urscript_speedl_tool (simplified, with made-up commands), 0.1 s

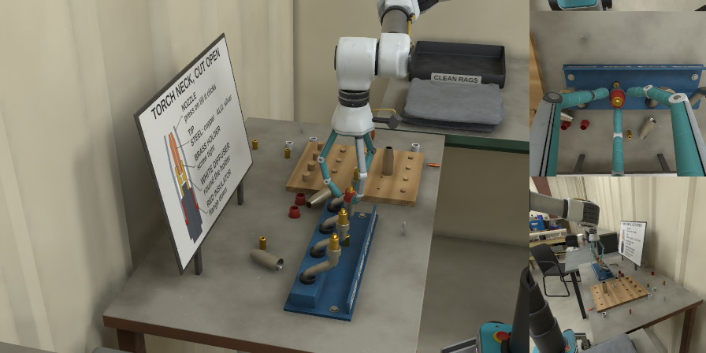R 159 729 1254, 0 100 -1, -72 -1 -70, 34, tips 0 -23 199, 20 12 199, -20 12 199. Base. Camera 869, -1 48 88, 100 2 0

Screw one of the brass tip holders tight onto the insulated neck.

speedl(in_tool([0.000, 0.000, -0.010, 0.00, 0.00, 0.00]), a=5)
rq_move(205)
set_thumb([0.000, 0.000, 0.000])
set_index([0.000, 0.000, 0.000])
set_middle([0.000, 0.000, 0.000])
set_base([0.000, 0.000, 0.00])
